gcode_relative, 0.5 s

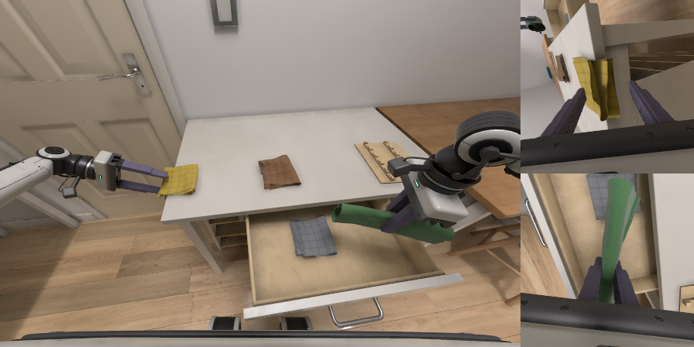R 347 -316 854, 0 0 -100, 97 -24 0, 19. L 517 338 802, 11 -86 -50, -6 50 -86, 80. Base. Head 0 48. Camera 149 0 1260, 67 0 -74, 0 -100 0

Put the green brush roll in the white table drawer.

T1 G91 G1 X-28.7 Y-0.6 Z-15.4 A0.0 B0.1 C12.5 S9.5
